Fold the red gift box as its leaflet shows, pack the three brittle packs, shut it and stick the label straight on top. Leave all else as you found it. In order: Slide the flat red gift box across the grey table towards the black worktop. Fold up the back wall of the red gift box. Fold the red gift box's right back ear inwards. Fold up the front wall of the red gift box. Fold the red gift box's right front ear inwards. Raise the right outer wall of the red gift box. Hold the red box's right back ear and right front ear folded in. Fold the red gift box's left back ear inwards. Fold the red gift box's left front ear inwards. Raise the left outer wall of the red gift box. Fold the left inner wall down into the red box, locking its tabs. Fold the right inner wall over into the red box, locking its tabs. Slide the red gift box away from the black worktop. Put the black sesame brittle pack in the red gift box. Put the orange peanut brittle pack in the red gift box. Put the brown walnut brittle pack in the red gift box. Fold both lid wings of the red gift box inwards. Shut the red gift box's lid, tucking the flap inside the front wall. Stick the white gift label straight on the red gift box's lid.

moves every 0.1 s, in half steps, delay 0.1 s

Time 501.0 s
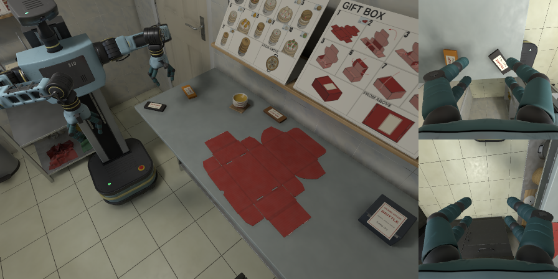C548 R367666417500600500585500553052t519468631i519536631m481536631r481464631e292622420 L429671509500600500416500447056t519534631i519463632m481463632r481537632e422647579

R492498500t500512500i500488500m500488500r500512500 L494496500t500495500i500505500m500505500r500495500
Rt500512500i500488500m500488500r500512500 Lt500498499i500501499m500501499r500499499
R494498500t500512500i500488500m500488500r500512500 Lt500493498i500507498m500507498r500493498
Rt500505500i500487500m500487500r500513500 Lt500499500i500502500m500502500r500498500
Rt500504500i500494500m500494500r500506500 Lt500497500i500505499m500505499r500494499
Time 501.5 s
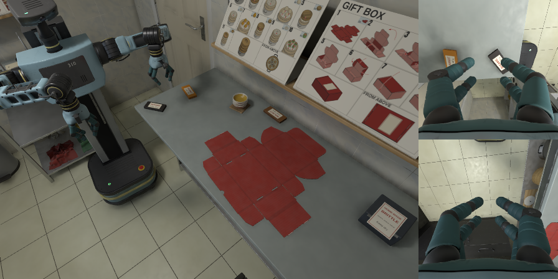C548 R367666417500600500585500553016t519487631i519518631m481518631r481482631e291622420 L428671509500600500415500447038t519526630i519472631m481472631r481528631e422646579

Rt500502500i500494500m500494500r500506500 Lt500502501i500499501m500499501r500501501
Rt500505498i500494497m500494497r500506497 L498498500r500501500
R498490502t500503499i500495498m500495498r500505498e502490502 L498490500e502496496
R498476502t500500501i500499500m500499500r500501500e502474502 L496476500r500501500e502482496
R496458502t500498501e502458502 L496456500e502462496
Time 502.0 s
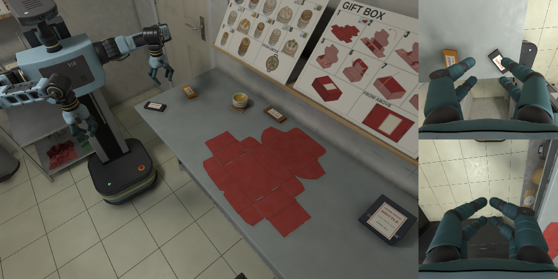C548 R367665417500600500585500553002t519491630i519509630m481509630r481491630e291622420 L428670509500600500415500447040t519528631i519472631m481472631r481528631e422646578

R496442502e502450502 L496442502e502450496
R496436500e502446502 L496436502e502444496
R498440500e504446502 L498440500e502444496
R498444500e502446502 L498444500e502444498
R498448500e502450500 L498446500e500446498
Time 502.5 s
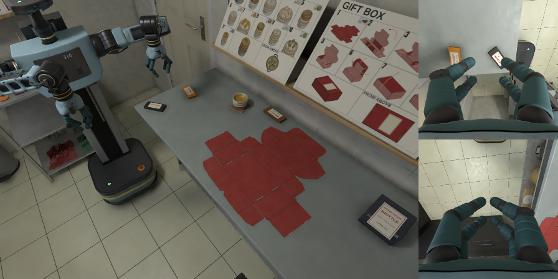C548 R367653417500600500585500553005t519489631i519510631m481510631r481490631e291611420 L428658509500600500415500447040t519528631i519472631m481472631r481528631e423637578

R496448500e502448500 L496448502e500446500
R496458502e500452498 L496458502e498450502
R496474502e500466498 L496474502e498466504
hold
hold
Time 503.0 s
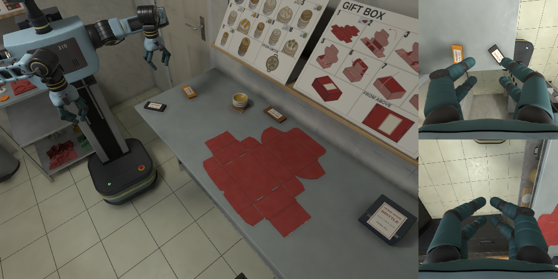C548 R367644417500600500585500553005t519489631i519510631m481510631r481490631e291601420 L428649509500600500415500447040t519528631i519472631m481472631r481528631e423626578

hold
hold
hold
hold
L498498500500502500500
L498500498500506500500
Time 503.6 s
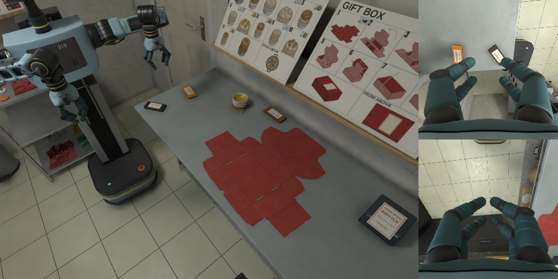C548 R367644417500600500585500553005t519489631i519510631m481510631r481490631e291600420 L428649509500600500415500447040t519528631i519472631m481472631r481528631e422625578

L498506496498514498500
L498510494498522498500
Re502500502 L496516492496532498500e500512498
L497518488496542498500e500518496
L497524484494552498500e502518492
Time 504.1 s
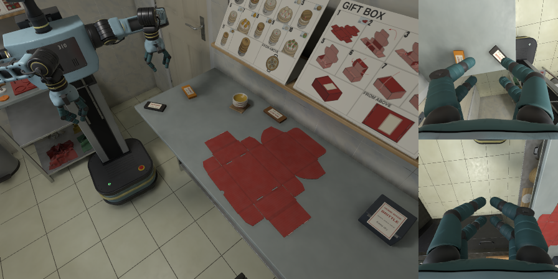C548 R367644417500600500585500553005t519489631i519510631m481510631r481490631e291600420 L428652507500600499408500460040t519528631i519472631m481472631r481528631e422626578

L495528478494562496500e502518492
R496498500 L494532474492570496500e503520490
L490532467492578494500e505522490
L486534463490586491500e505524484
L480534457491594489500e507526480
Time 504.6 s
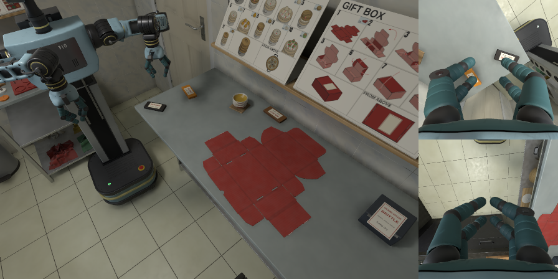C548 R367644417500600500585500553005t519489631i519510631m481510631r481490631e291600420 L428658501502600494400502509040t519528631i519472631m481472631r481528631e423630577

L477534451491602487500e509526475
L471532446491606483500e512524469
L467532442491610481500e512524465
L463528442493612480500e514520463
L461524442493614476500e514512461
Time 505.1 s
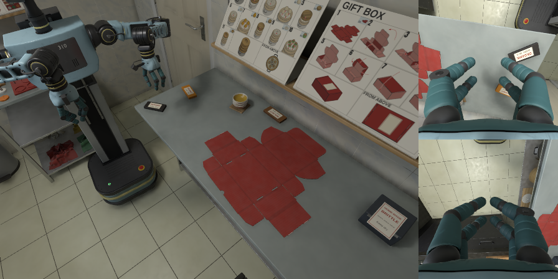C548 R367644417500600500585500553005t519489631i519510631m481510631r481490631e291600420 L423666490505599486437514576040t519528631i519472631m481472631r481528631e425635571

L461520442496614474500e516504459
L459518446496612472500e514500459
L461514450498608470500e514494463
L462512456500600468500e514490467
L466510462502594468500e512488465
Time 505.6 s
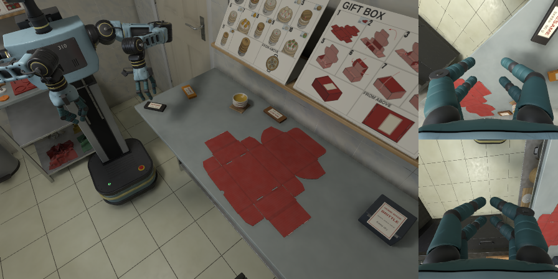C548 R367644417500600500585500553005t519489631i519510631m481510631r481490631e291600420 L415671478510597478518520596040t519528631i519472631m481472631r481528631e429636562

L470510468502586470500e510484471
L475508475504576472500e509484478
L479506481504566474500e507482480
L483504485505554478500e507486482
L487504489503544482500e503486484
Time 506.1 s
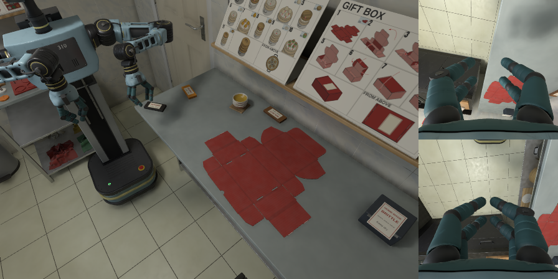C548 R367644417500600500585500553005t519489631i519510631m481510631r481490631e291600420 L410673471516595473573507568040t519528631i519472631m481472631r481528631e431633556

L490502491503532486500e504490492
L494500496502520492500e502494494
hold
hold
hold
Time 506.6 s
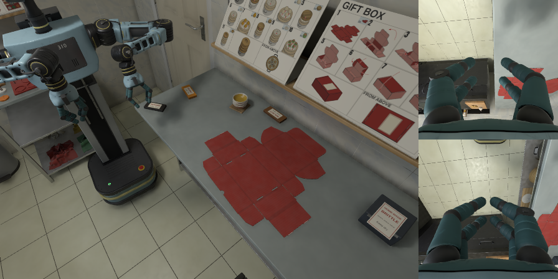C548 R367644417500600500585500553005t519489631i519510631m481510631r481490631e291600420 L409673470518594471585500553040t519528631i519472631m481472631r481528631e431631554

hold
hold
L498500502
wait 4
R496502500500504500500
R492506500500510498500
R484514495502522498500e487520487
R476520493504536496500e477530481
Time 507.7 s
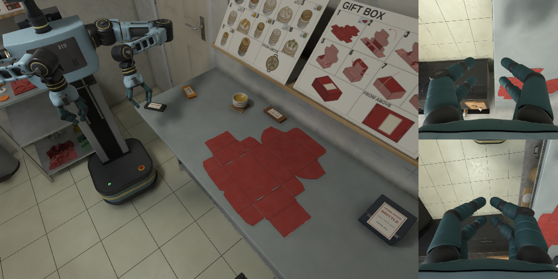C548 R367644417500600500586500552005t519489631i519510631m481510631r481490631e291600420 L409674470518594471585500553040t519528631i519472631m481472631r481528631e431631554

R469528488504552496500e469538476
R463536486504566494500e459542474
R455542483506578494500e450550471
R447546483508590494500e442560471
R441548481508600492500e429562474
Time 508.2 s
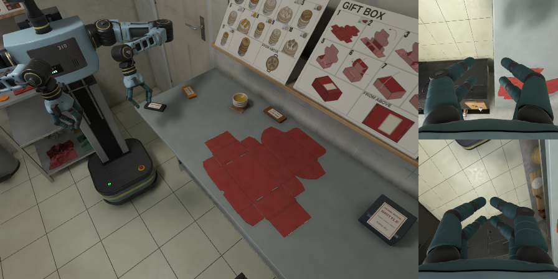C548 R361651414504600502599496514005t519489631i519510631m481510631r481490631e282608414 L409674470518594471585500553040t519528631i519472631m481472631r481528631e431631554

R433550480508610492500e419564479
R427552480509618490500e415568485
R421550481509624490500e406566493
R417546481509630488500e402562502 L498498502e500498498
R413544485509632488500e401556510 Le500496498
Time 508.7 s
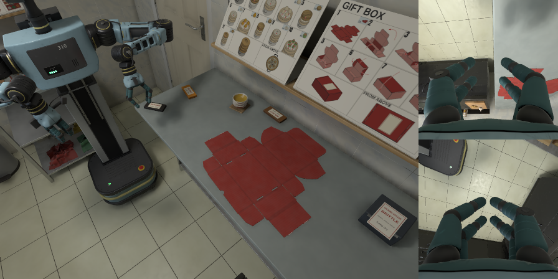C548 R347662410513599501577491436005t519489631i519510631m481510631r481490631e264622410 L409673470518594471585500553040t519528631i519472631m481472631r481528631e431631554

R411538487507632488500e403548518
R412534491505628486500e406536525
R414528493503622484500e410530531
R418522497503614484500e418520533
R422518501503606484500e424514536
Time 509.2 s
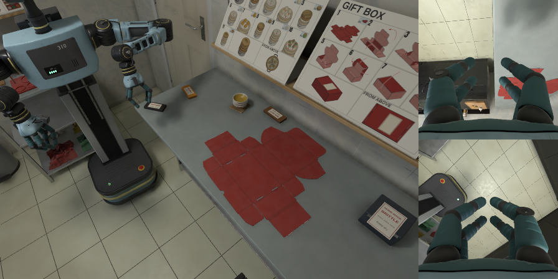C548 R328670406520597489489491401005t519489631i519510631m481510631r481490631e242632414 L409673470518594471585500553040t519528631i519472631m481472631r481528631e431631554

R430514504501594484500e436504534
R440508507499582486500e444502531
R450506507499568488500
R459504508499554490500
R470502506498540492500
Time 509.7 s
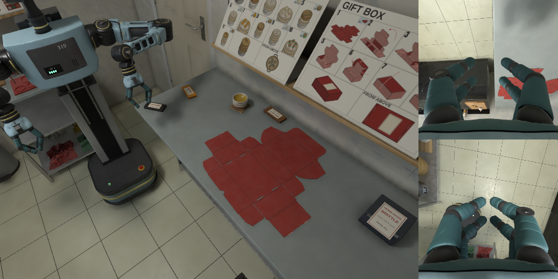C548 R313673406520595476427497431005t519489631i519510631m481510631r481490631e227633422 L409673470518594471585500553040t519528631i519472631m481472631r481528631e431631554

R482500505498526494500
hold
R496500502
hold
hold
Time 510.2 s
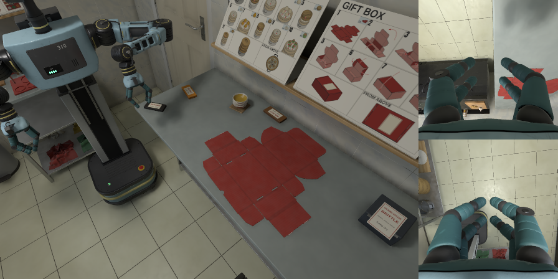C548 R309674407519594471415500447005t519489631i519510631m481510631r481490631e223632424 L409673470518594471585500553040t519528631i519472631m481472631r481528631e432631554

hold
hold
R500498502
R502498504
R504498504
R502498504
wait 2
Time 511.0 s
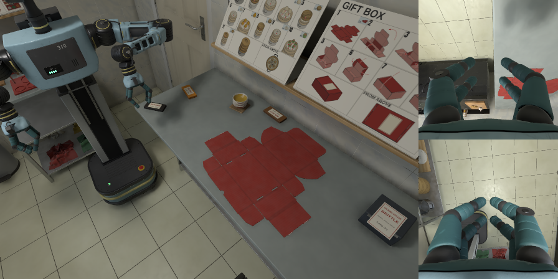C548 R310674407518594471416500446005t519489631i519510631m481510631r481490631e224632424 L409673470518594471585500553040t519528631i519472631m481472631r481528631e431631554

hold
B502498503
B505494507
B509490513
R498502498 B512487518
B516483523
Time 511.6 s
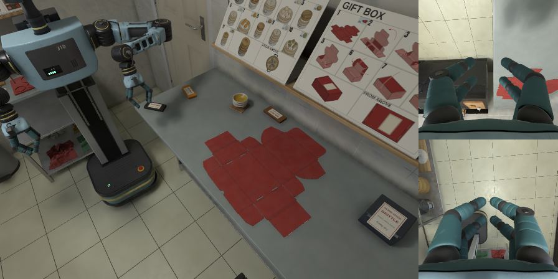C548 R312673404519594471417500444005t519489631i519510631m481510631r481490631e225632419 L410673469519594472583500556040t519528631i519472631m481472631r481528631e430631554

B519479527
B522476532
B525473537
B529469541
B532466546
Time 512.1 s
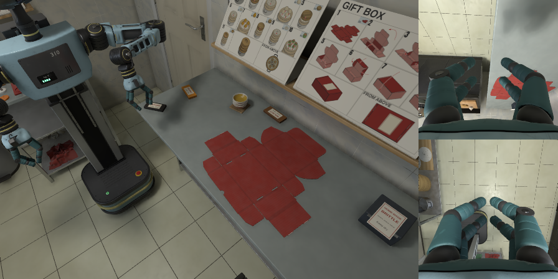C548 R322673389522594474424500435005t519489631i519510631m481510631r481490631e233632397 L411673465522594474576500565040t519528631i519472631m481472631r481528631e423631552

B535464550
L498500500 B538461553
B541458557
B543456561
B545454563
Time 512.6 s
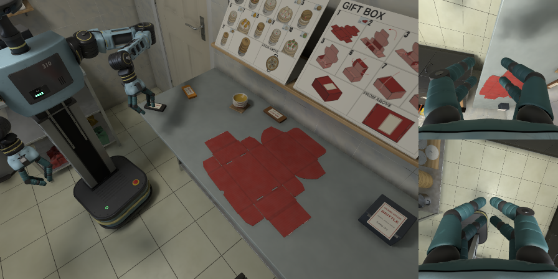C548 R342674367527594479438500422005t519489631i519510631m481510631r481490631e253632359 L415674459526594479562500578040t519528631i519472631m481472631r481528631e411631547

B547452566
B550450569
B551449571
B552448572
B553447573
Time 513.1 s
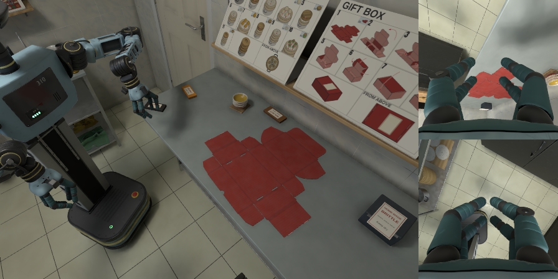C548 R374674345531594486459500409005t519489631i519510631m481510631r481490631e289632316 L422674452531594486541500591040t519528631i519472631m481472631r481528631e396631536

B554446575
B555446576
B555446576
B555445576
B555445576
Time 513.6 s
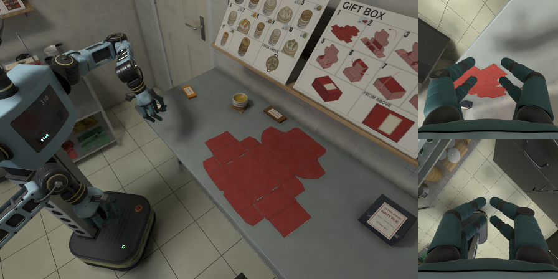C548 R415674331534594495485500401005t519489631i519510631m481510631r481490631e340632280 L432674447533594495515500599040t519528631i519472631m481472631r481528631e384631521

B555446576
B554447574
B553448573
B551449571
B550450570
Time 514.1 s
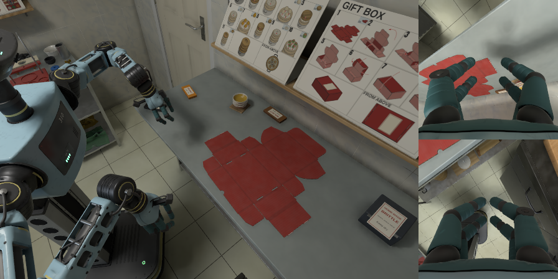C548 R457674329534594505513500401005t519489631i519510631m481510631r481490631e400632259 L442673445533594504488500599040t519528631i519472631m481472631r481528631e376631503

B548451567
B546453565
B544455561
B542458558
B539460555
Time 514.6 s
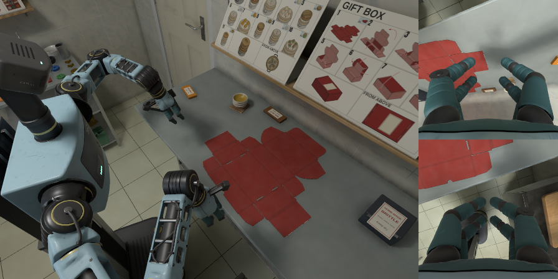C548 R493674336532594512536500407005t519489631i519510631m481510631r481490631e455632255 L452673445532594512464500593040t519528631i519472631m481472631r481528631e373631486

B536463552
B533465547
B530468543
B527471539
B524475534
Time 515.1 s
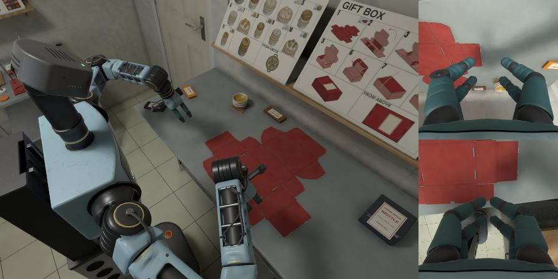C548 R519674347529594518552500414005t519489631i519510631m481510631r481490631e497632261 L458674447529594517449500586040t519528631i519472631m481472631r481528631e374631473

B520478529
B517482525
B514485520
B510489514
B506493509
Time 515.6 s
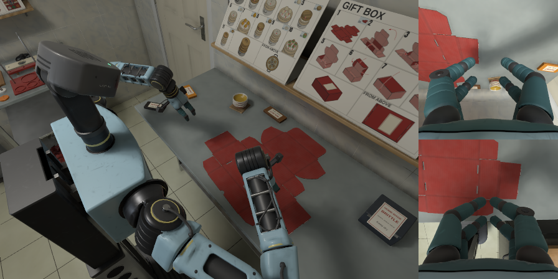C548 R531674354528594520559500420005t519489631i519510631m481510631r481490631e519632267 L462674449527594520441500581040t519528631i519472631m481472631r481528631e375631466

B503497505
hold
hold
hold
hold
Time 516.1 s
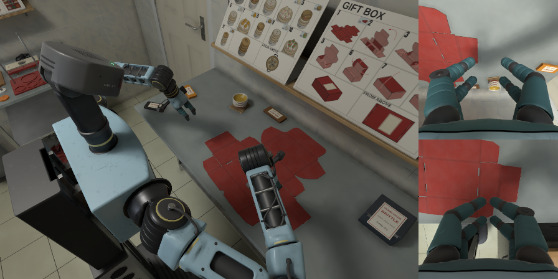C548 R532674356527594521560500420005t519489631i519510631m481510631r481490631e523632269 L461674449527594520440500580040t519528631i519472631m481472631r481528631e376631464

hold
hold
hold
R528524508500502500500 L530522506
R559552515 L561544514500502500500
R585572521500504500500 L587562519500504500500
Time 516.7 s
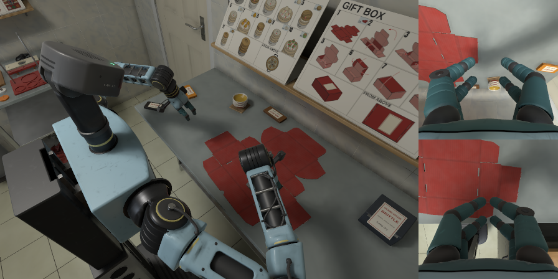C548 R533674356527594521560500420005t519489631i519510631m481510631r481490631e523633269 L463674449527594520440500580040t519528631i519472631m481472631r481528631e377631465

R593578523500504500500 L595566522
R591576521500506498500 L595564520502504498500
R589576521 L591564519502504498500
R589574521502504498500 L589564519502506498500
R589576523502504498500 L591566519
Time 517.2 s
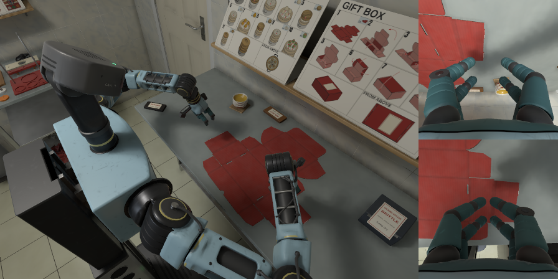C548 R553691361527594519557500418005t519489631i519510631m481510631r481490631e525639275 L483688454527594519442500581040t519528631i519472631m481472631r481528631e395640465

R589576523502504498500 L593566519502504496500
R589576523502504496500e511528555 L593566519500504496500
R589576521500506496500 L593564521502504496500
R585570521 L591564521502504498500
R559548515 L591564521502504498500
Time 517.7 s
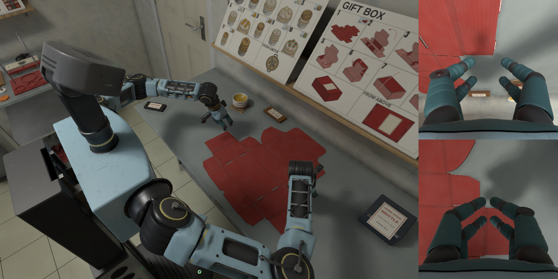C548 R573708366527594518555500416005t519489631i519510631m481510631r481490631e527646286 L503703459528594518444500583040t519528631i519472631m481472631r481528631e412647461

L587560519
L559540511
R498498498 L528518504502502496500
hold
hold
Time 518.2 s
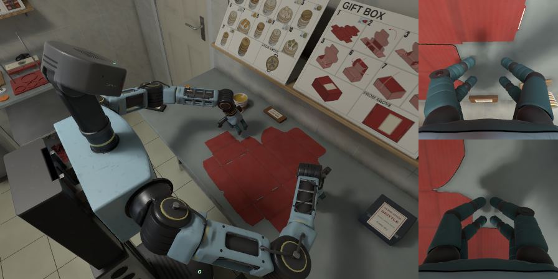C548 R581714368529594518554500416005t519489631i519510631m481510631r481490631e528649292 L519714463528594518446500584040t519528631i519472631m481472631r481528631e427651452

hold
L498500500500500500500
hold
R498500500 L498500498
R496504500 L498504498
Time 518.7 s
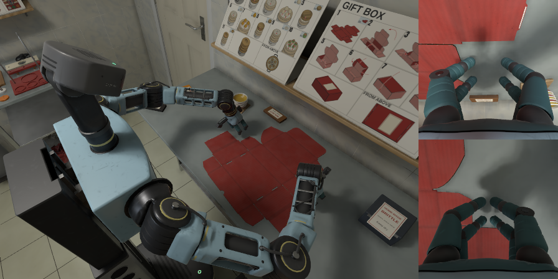C548 R580714368529594518554500416005t519489631i519510631m481510631r481490631e528649292 L519714463529594519446500584040t519528631i519472631m481472631r481528631e427651452

R496510500 L498510500
R496512500 L496512500
R496512500502502500500 L496512500
R496510500 L496512498
R496510498 L496512498
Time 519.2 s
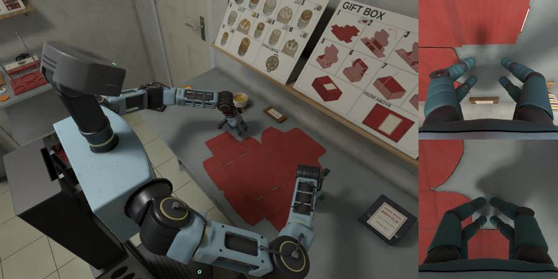C548 R580716368529594519553500415005t519489631i519510631m481510631r481490631e528650292 L519716462529594518446500584040t519528631i519472631m481472631r481528631e427652452

R496512498 L496512498
R496512500 L496512500
R496512500 L498512500
R498498500 L498498500
R498498500
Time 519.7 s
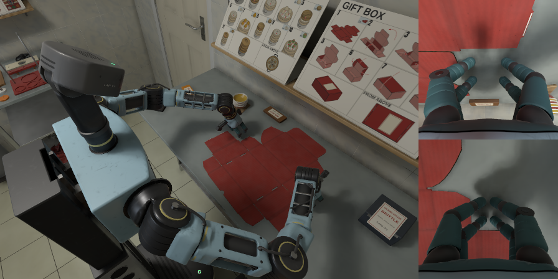C548 R580718368529594519553500415005t519489631i519510631m481510631r481490631e527650292 L519718462529594519446500584040t518528631i519472631m481472631r481528631e427653451

hold
Rm500501501r500499501
hold
Li500500499
R494500500 L496498498
R486500501 L490500495500502500500
R474502502 L484500491
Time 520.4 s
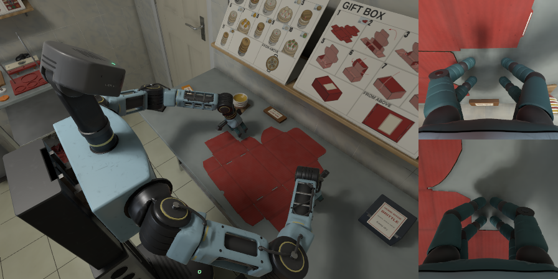C548 R580718368529594519553500415005t519489631i519510631m481510631r481490631e527650292 L519718462529594519446500584040t519528631i519472631m481472631r481528631e427653451

R468502504498500500500 L479502489i500500501
R466504502r500499500 L477502487
R466504498 L473502486
R464504496500498500500 L467502486
R458504494 L455502485500498500500
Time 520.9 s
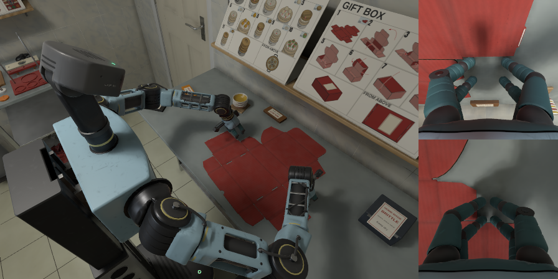C548 R574718369529594518553499415005t519489631i519510631m481511631r481490631e527651290 L515718460529594518447500585040t518528631i519472631m481472631r481528631e423653453

R452504491500496502500 L443502485500496500500
R444504493500496502500 L435502486
R440504495500496502500 L429502488500496502500
R438504498500496500500r500498501 L426502490500496502500i500500499
R438504500500496500500 L424502492498496502500
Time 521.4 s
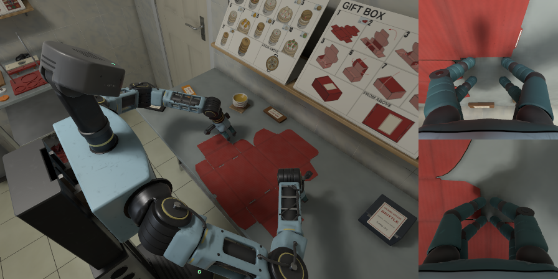C548 R564718367529594519555500417005t519489631i519510631m481510631r481490631e525651286 L504718457529594519445500584040t518528631i519472631m481472631r481528631e413654457

R436504502500496502500 L426502496500496500500
R434504506500496502500 L424502498500496500500
R433504508500496502500m500501500 L426502500500496500500
R433504510500496502500r500497501e500504502 L426502500498496502500
R437504510500496502500 L430502502498496502500t500501500i500500501
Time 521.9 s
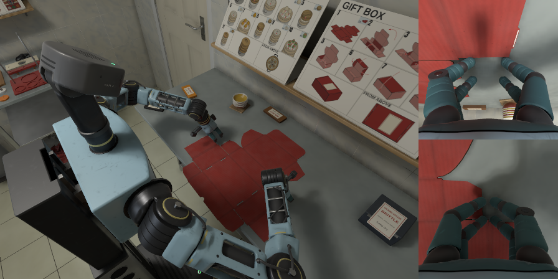C548 R551718368528594520558499418005t519489631i519510631m481511631r481490631e524652283 L488718456529594520443500582040t518527631i519472630m481472631r481528631e398653461

R441504511500496500500 L434502502
R447504509 L440502505
R453504509r500496501 L448502505500498500500
R461504508500498502500m500499500 L456502505500496500500t501501500
R468504506 L466502504
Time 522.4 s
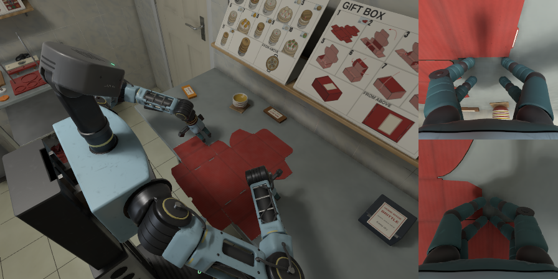C548 R540718370528594520560499420005t519489631i519510631m481512631r481491631e524653284 L474718456528594520441500581040t518528631i519471631m481472631r481528631e386649462

hold
L490502499500500502500
Rr500496502 L496502500
Lt500501500
Rm500499501
R500494502502498502500 L498494496500498500500t499503500i500499499m500499499r500502500
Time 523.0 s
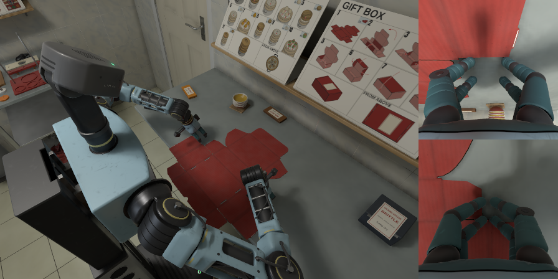C548 R536718371527594520560500420005t519489631i519510631m481511631r481490631e524654285 L470718457528594520440500580041t519528631i519472631m481472631r481528631e383648462

R510468507509498513500 L505466486496490502500
R522446509519494525500m500499500 L510444465492480504500m500499500e524492505
R528448502532492542500r500499500 L506448430488464505500t500499500i500499500e538502504
R526466496541490554500m500500499r500502499 L496470398484452507500
R529480492546490563500r500503499 L491488379480446507500
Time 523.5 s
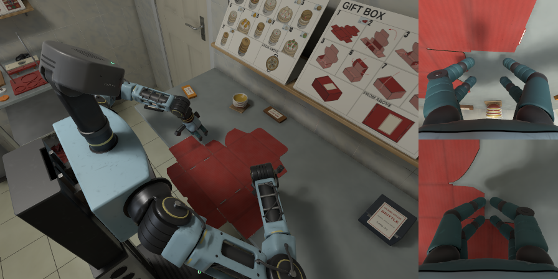C548 R539712373514595529562514423005t519489631i519510631m481510632r481486632e524649281 L471711452524595519432503573044t518531631i519471630m481471631r481529631e385647463

R531484492548490565500 L489492375478444507500
R531486492550488565500 L487492375477444509500
R528488494550488565500 L489494375477442509500
R526490496550490565500 L495496374480438507500
R522490495547490557500 L507500376482434507500
